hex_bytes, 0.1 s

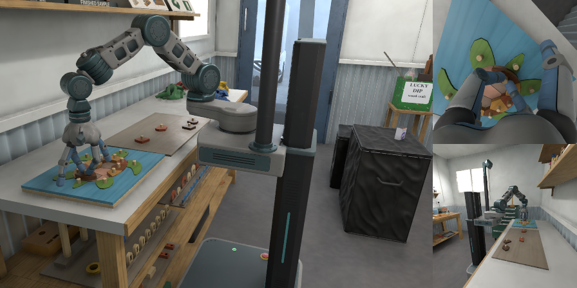R -392 450 907, -1 100 0, -91 -1 41, 6, tips 0 -12 156, 97 0 156, 0 13 156, -97 0 156. Base. Camera 1309, 1 36 93, 100 -3 0

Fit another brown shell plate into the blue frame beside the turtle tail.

802807813800800800FFF800800800800800800800800800800800800800800800
